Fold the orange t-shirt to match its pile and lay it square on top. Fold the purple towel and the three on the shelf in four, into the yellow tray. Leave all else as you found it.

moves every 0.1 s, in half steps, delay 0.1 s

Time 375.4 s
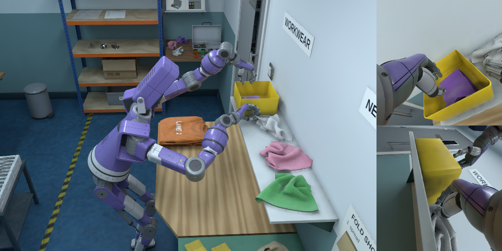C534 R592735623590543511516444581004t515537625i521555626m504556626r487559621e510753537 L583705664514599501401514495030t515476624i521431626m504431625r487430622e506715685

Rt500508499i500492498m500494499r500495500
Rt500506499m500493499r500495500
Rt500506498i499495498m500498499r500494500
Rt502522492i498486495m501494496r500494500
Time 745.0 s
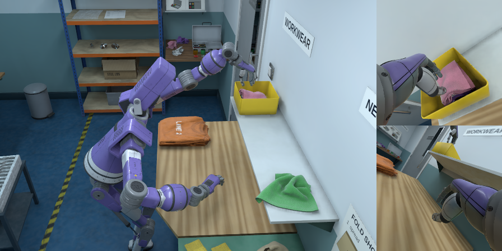C534 R536797555534582546549443566033t515523624i521571625m504571625r487572622e447744489 L583706663507600500400507495030t515475625i521431626m504431625r487430622e501708675

L488474501500500492500
L490474499501500490500
L490476499501500490500
L492478500500500492500
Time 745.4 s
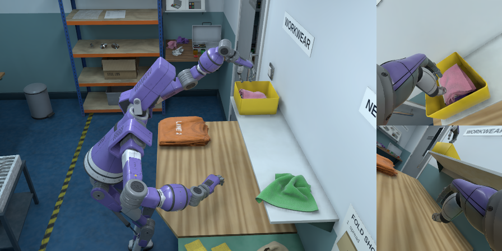C534 R536797555534582546549443566033t515523624i521571625m504571625r487572622e447744489 L581700663514599501401514495030t515476625i521431626m504431625r487430622e501708678

L494480500500500492500
L494480498500500494500
L496484500500500494500
L496486500
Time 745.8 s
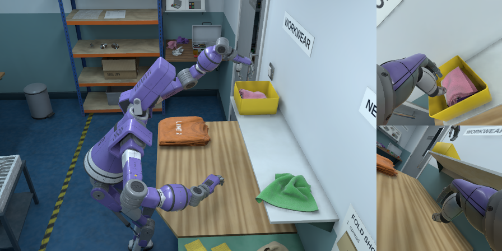C534 R536797555534582546549443566033t515523624i521571625m504571625r487572622e447744489 L580696663519598501402519495030t515476625i521431626m504431625r487430622e500708679

L498494500500500498500
hold
hold
hold
L500504508500500498500
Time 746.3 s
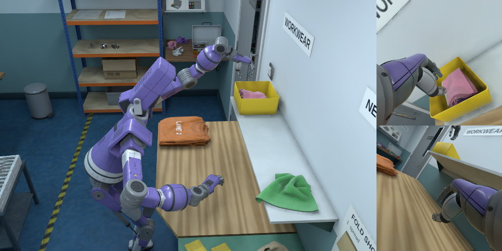C534 R536797555534582546549443566033t515523624i521571625m504571625r487572622e447744489 L580695662521598501402521495030t515476625i521431626m504431625r487430622e500708680

L499510514500500496500
L501516522500500496500
L503518524500500496500
L501518526500500494500
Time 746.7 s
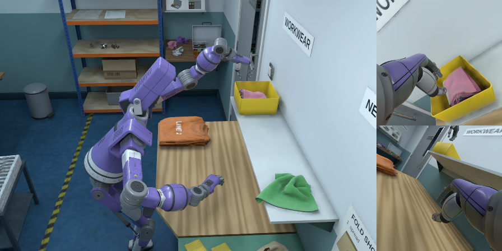C534 R536797555534582546549443566033t515523624i521571625m504571625r487572622e447744489 L580697666523597501403523495030t515476625i521431626m504431625r487430622e501711683

L501518524500500494500
L501516522500500496500
L501512518500500496500e495514526
L499508510
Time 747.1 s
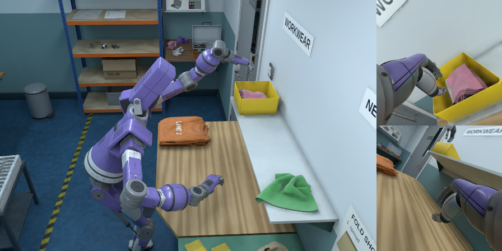C534 R536797555534582546549443566033t515523624i521571625m504571625r487572622e447744489 L580700671527596502404527495030t515476625i521431626m504431625r487430622e501717689

hold
hold
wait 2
Lt499507500i500491500m500492500r500492500
Lt496522499i500483501m500487501r501484501
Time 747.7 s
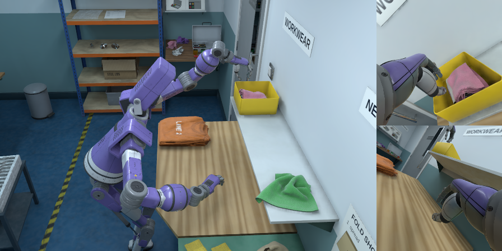C534 R536797555534582546549443566033t515523624i521571625m504571625r487572622e447744489 L580701671528596502404528495030t515476625i521431626m504431625r487430622e500718691

Lt496524501i500482501m500483503r501483501
Lt496519500i501482499m500482502r500483500
Lt498513498i502482497m501482500r498483498
Li502483497m501482499r498483497
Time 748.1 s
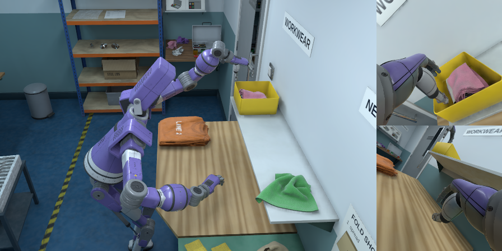C534 R536797555534582546549443566033t515523624i521571625m504571625r487572622e447744489 L580701671528596502404528495069t511498626i521413627m504415628r488413623e500718691

Lt499504499i502483495m500482497r498483496
Li501483494m500482496r499483495
Li501484493m500482495r499483493
Li501487492m500482493r499484492
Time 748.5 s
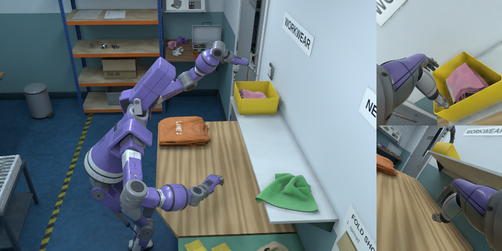C534 R536797555534582546549443566033t515523624i521571625m504571625r487572622e447744489 L580701671528596502404528495096t510507624i524387621m504388625r485388619e500718691

Lm500483492r499484491
Li501494495m500483490r499488493
L502500498i501493495m500488492r499491494
L506500492m500491494r499493495
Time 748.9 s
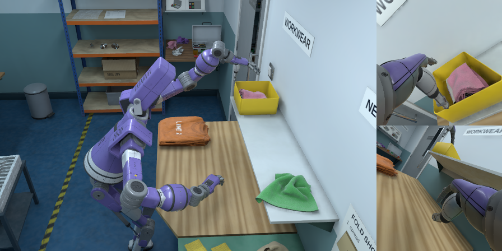C534 R536797555534582546549443566033t515523624i521571625m504571625r487572622e447744489 L580701671528596502404528495096t509507624i524377616m504365616r484368608e500718691

L513500487500500498500i500494495m500494497r499494495
L519502481i500494495m500496498
L521502479500500498500i500494495m500496497
L523504477500500496500i501494495
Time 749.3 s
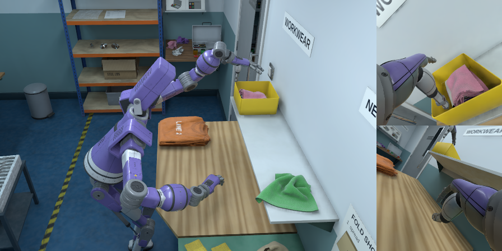C534 R536797555534582546549443566033t515523624i521571625m504571625r487572622e447744489 L582701669528596502404528495096t509507624i525372612m504355609r483360602e501717689

L523506475i501494495
L521508477500500496500i501494494
L519508477500500496500i500494494
L517512483500500496500i500494494
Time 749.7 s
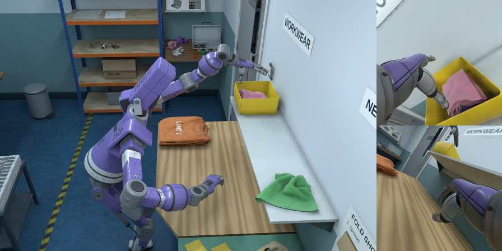C534 R536797555534582546549443566033t515523624i521571625m504571625r487572622e447744489 L587702664530595502405531495096t509507624i526366607m504352607r483359602e502717685

L513514485500500496500
L509518488i501495494
L506522492i501498497
L504522496
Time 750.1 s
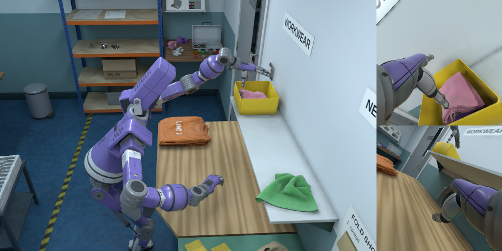C534 R536797555534582546549443566033t515523624i521571625m504571625r487572622e447744489 L590705661533594502406533495096t509507624i526361602m504352607r483359602e503719683

L502520496i500497497
hold
L500504498
L500500500i500500499
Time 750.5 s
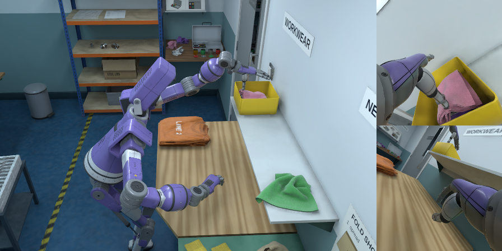C534 R536797555534582546549443566033t515523624i521571625m504571625r487572622e447744489 L591709660533594502406533495096t509507624i526360602m504352607r483359602e504722684

Li500501501
Li500502501
Li500501501
L498500500500500502500
hold
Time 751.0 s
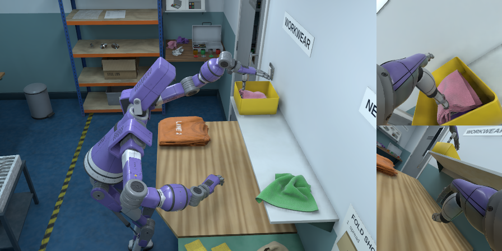C534 R536797555534582546549443566033t515523624i521571625m504571625r487572622e447744489 L591709660533594502406533495096t509507624i526361601m504352607r483359602e504722684

L498500498500500504500
hold
L498500498500500504500
L498500500500500504500
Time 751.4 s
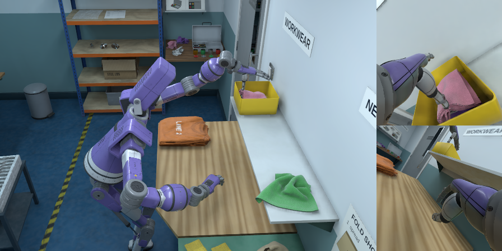C534 R536797555534582546549443566033t515523624i521571625m504571625r487572622e447744489 L590709660531595502405531495096t509507624i526360601m504352607r483359602e504721683

L498500500500500504500
L498502500500500504500
L498504500500500504500
L498504500500500506500
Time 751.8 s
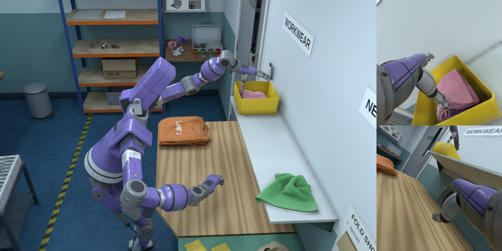C534 R536797555534582546549443566033t515523624i521571625m504571625r487572622e447744489 L590709660528596502404528495096t509507624i526360601m504352607r483359602e504720682

L498502500500500506500
L498502498500500504500
L500504498500500504500
L500504500500500506500
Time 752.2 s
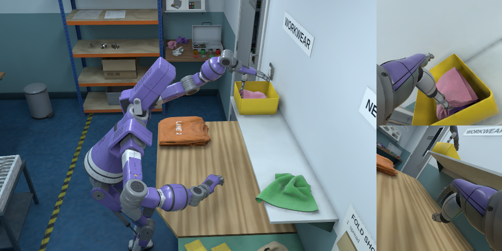C534 R536797555534582546549443566033t515523624i521571625m504571625r487572622e447744489 L589710659524597501403524495096t509507624i526360601m504352607r483359602e504719681

L500504500500500506500
L500508500
L500512500
L500516502
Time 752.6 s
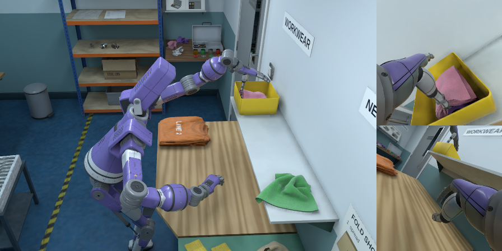C534 R536797555534582546549443566033t515523624i521571625m504571625r487572622e447744489 L589711659521598501402521495096t509507624i526360601m504352607r483359602e504718680

L500518500
L500518500
L500518500
L500516500
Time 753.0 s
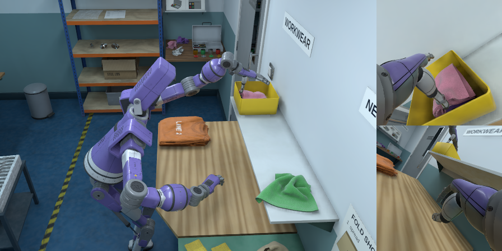C534 R536797555534582546549443566033t515523624i521571625m504571625r487572622e447744489 L589714659521598501402521495096t509507624i526360601m504352607r483359602e504722682

L500516500
L502516500
L502514500
L500512500
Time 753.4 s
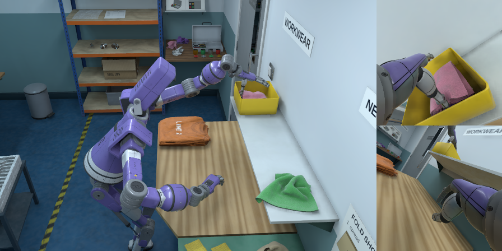C534 R536797555534582546549443566033t515523624i521571625m504571625r487572622e447744489 L589717659521598501402521495096t509507624i526360601m504352607r483359602e505725683

L500512500
L500512500
L502510500
L502510500
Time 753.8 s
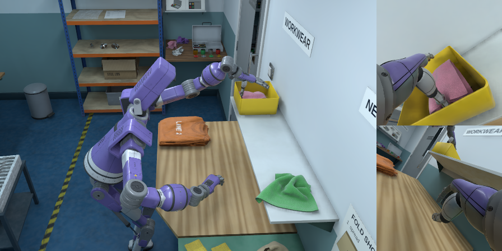C534 R536797555534582546549443566033t515523624i521571625m504571625r487572622e447744489 L589720659521598501402521495096t509507624i526360601m504352607r483359602e505727684

L500508500
L500508500
L500506500
hold
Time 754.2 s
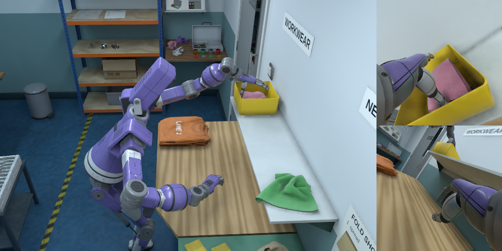C534 R536797555534582546549443566033t515523624i521571625m504571625r487572622e447744489 L589722659521598501402521495096t509507624i526360601m504352607r483359602e505728685

L500502500
hold
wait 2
L500496500
L500490500
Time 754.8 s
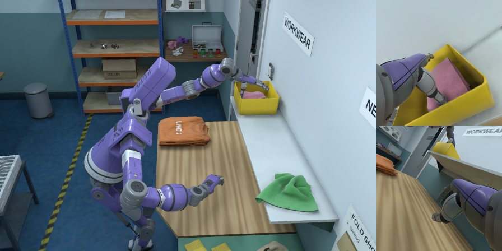C534 R536797555534582546549443566033t515523624i521571625m504571625r487572622e447744489 L589722659521598501402521495096t509507624i526360601m504352607r483359602e505729685

L500484500
L500482500
L500478500
L500476500
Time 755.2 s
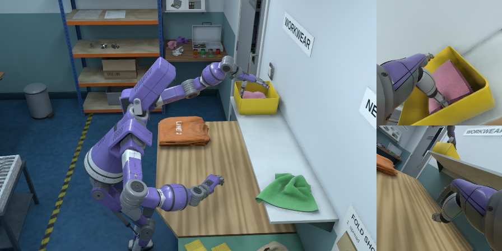C534 R536797555534582546549443566033t515523624i521571625m504571625r487572622e447744489 L589719659521598501402521495096t509507624i526360601m504352607r483359602e505726684

L498474500
L498474500
L498472500500500502500
L498472500
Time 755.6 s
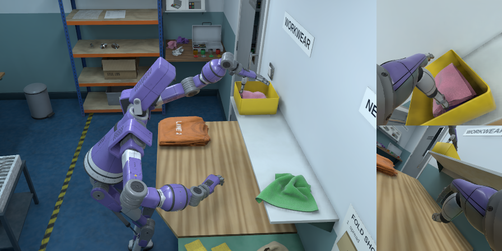C534 R536797555534582546549443566033t515523624i521571625m504571625r487572622e447744489 L589714660521598501402521495096t509507624i526360601m504352607r483359602e505722682

L498472500500500502500
L498476502500500502500
L498478502500500502500
L498480502500500502500
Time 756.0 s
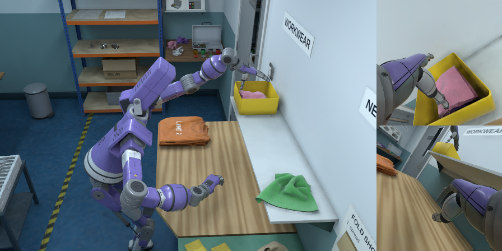C534 R536797555534582546549443566033t515523624i521571625m504571625r487572622e447744489 L589709660519598501402519495096t509507624i526360601m504352607r483359602e504716678

L498484502
L498488502
hold
L500496500
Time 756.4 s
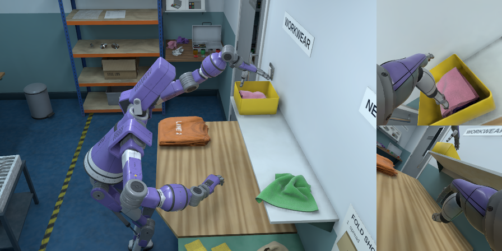C534 R536797555534582546549443566033t515523624i521571625m504571625r487572622e447744489 L588705660518598501402518495096t509507624i526360601m504352607r483359602e502712676

L500500500500500502500
hold
hold
L498498502t506499500i498517513m500523514r503525516
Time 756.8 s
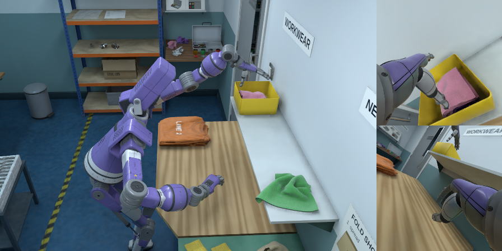C534 R536797555534582546549443566033t515523624i521571625m504571625r487572622e447744489 L588705660517599501402517495096t509507624i526360601m504352607r483359602e502711676

L496494504t506493500i495549524m500550518r505542520
L494492506t504490500i496549520m500548514r504540515
L490490507i498535509
L488490507500500502500i499518501m500511500r500514501
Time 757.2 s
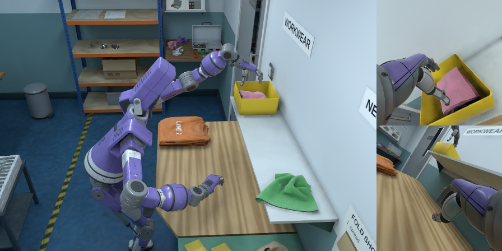C534 R536797555534582546549443566033t515523624i521571625m504571625r487572622e447744489 L587704661517598501402517495080t515500624i521408625m504401625r488401621e502711676

L488488509t500499499i500514500m500510500r500513500
L488486509t500497498i500505500m500512500r500512500
L486486509t500492499i500505500m500512500r500512500
L486488509500500502500t500490500i500503500m500512500r500506500
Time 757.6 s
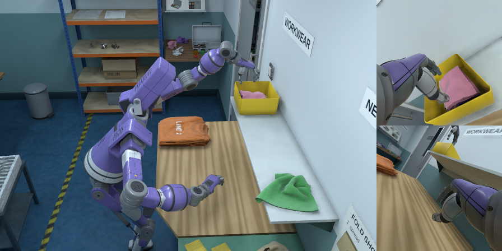C534 R536797555534582546549443566033t515523624i521571625m504571625r487572622e447744489 L585702662516599501401516495062t515495625i521423625m504413625r488415621e501709677

L485486511t500488500m499505500r500505500
L486486509500500502500t500496500m499505500r500504500
L488488509t500496500m500503500
L490490507500500502500i500501500m500501500
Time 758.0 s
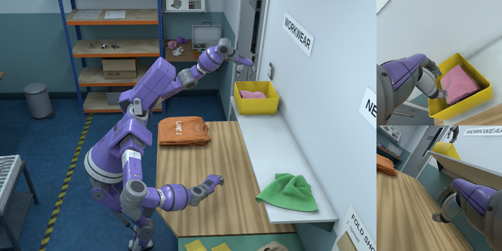C534 R536797555534582546549443566033t515523624i521571625m504571625r487572622e447744489 L581699665515599501401515495044t515483624i521425625m504423625r488423622e500708679

L490490507t501489498i500507499m500502499
L490490505t500499500i500500501m500501500
L492494504t500492499i500504500m500503500
Lt499504501i500497501m500500501
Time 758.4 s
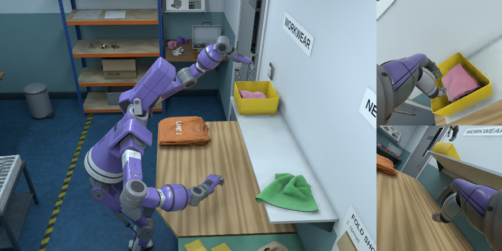C534 R536797555534582546549443566033t515523624i521571625m504571625r487572622e447744489 L579697666515599500401515495036t516478624i521428625m504426625r488425622e500707680

L500500502
hold
hold
L500500508
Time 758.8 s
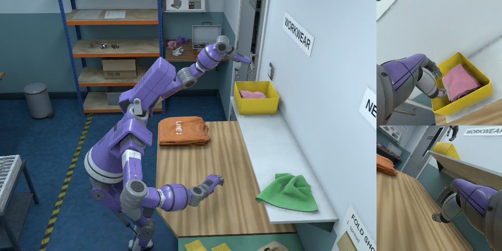C534 R536797555534582546549443566033t515523624i521571625m504571625r487572622e447744489 L579697666515599500401515495039t515480624i521426626m504426626r488425622e499707680

L499502516500502500500
L497502526500506500500
L496504532500508498500
L494504538500508498500
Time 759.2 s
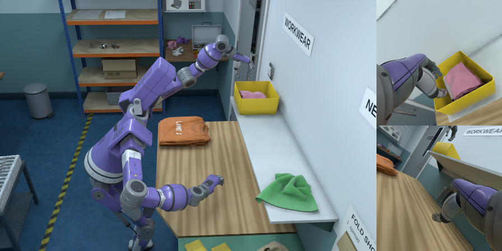C534 R536797555534582546549443566033t515523624i521571625m504571625r487572622e447744489 L578697670515599500401515498039t515481624i521426626m504426626r488425622e499707682

L494504542500508498500
L494502542500508498500
L496504540500508498500
L496504540500508498500e490502530
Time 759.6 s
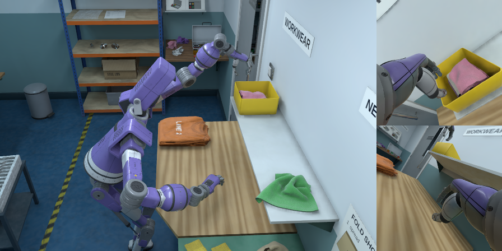C534 R536797555534582546549443566033t515523624i521571625m504571625r487572622e447744489 L577697679517599499401517504039t515481624i521426626m504426626r488425622e498710688

L496504534500506500500
L497502528500504500500
L497502522500504498500
hold
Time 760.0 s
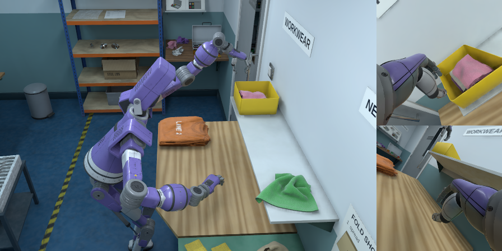C534 R536797555534582546549443566033t515523624i521571625m504571625r487572622e447744489 L577698685517599499402517507039t515481624i521426626m504426626r488425622e497710692

L500500504
hold
hold
hold
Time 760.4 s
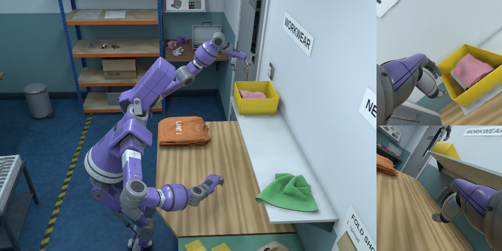C534 R536797555534582546549443566033t515523624i521571625m504571625r487572622e447744489 L577698686518598499402518508039t515481624i521426626m504426626r488425622e496711694

hold
B499498500
B497494500
B495489500
B494485500
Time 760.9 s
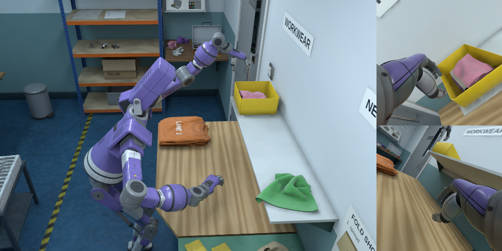C534 R535797554534582546549443566033t515523624i521571625m504571625r487572622e446744488 L576698685518598498402518508039t515481624i521426626m504426626r488425622e496711693

B493481500
B491478500
B489474500
B488470500
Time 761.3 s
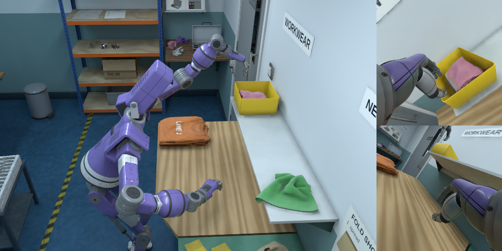C534 R532797545534582546549443566033t515523624i521571625m504571625r487572622e444744481 L573698677518598499402518508039t515481624i521426626m504426626r488425622e493711685

B487467501
B486466501
B485463500
B485462500
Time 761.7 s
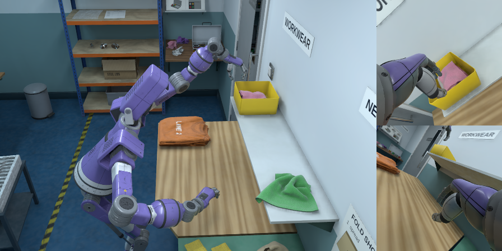C534 R528797531534582546549443566033t515523624i521571625m504571625r487572622e439744467 L568698663518598499402518508039t515481624i521426626m504426626r488425622e488711672

B485461500
B484460500
B484460500
B484461501
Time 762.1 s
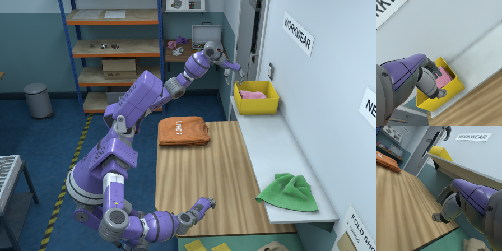C534 R522797514534582546549443566033t515523624i521571625m504571625r487572622e434744451 L563698646518598499402518508039t515481624i521426626m504426626r488425622e483711655

B484461501
B485464500
B486465500
B487467500
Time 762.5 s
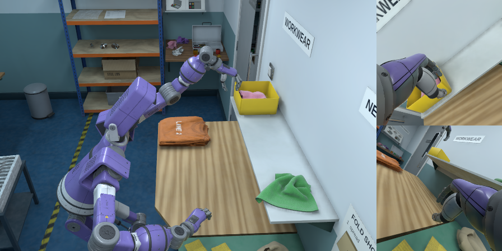C534 R517797500534582546549443566033t515523624i521571625m504571625r487572622e428744434 L557698632518598499402518508039t515481624i521426626m504426626r488425622e477711639

B488470500
B490473500
B491478500
B493481500
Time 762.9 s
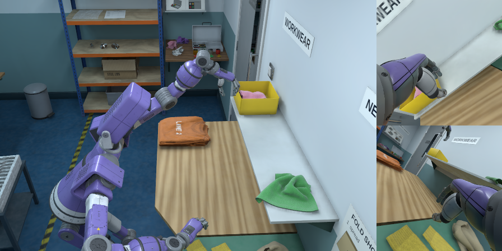C534 R512797486534582546549443566033t515523624i521571625m504571625r487572622e424744421 L552698617518598499402518508039t515481624i521426626m504426626r488425622e473711626

B494485500
B496489500
B497494500
hold
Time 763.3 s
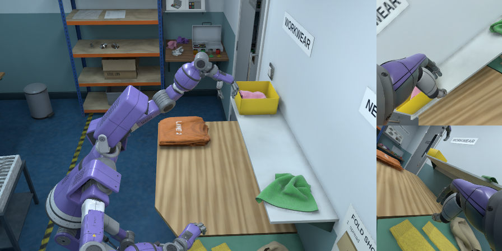C534 R510797480534582546549443566033t515523624i521571625m504571625r487572622e422744415 L551698611518598499402518508039t515481624i521426626m504426626r488425622e470711619

hold
hold
hold
hold
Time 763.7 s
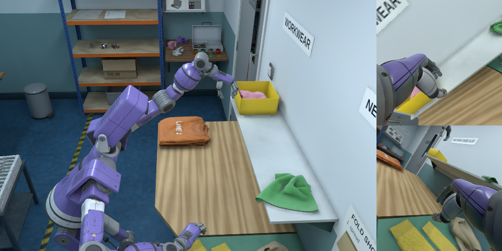C534 R510797480534582546549443566033t515523624i521571625m504571625r487572622e421744414 L551698612518598499402518508039t515481624i521426626m504426626r488425622e470711619

hold
hold
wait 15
R502500502t500501500r500499500e500500500
R505494512500506500500m500499500e502500500
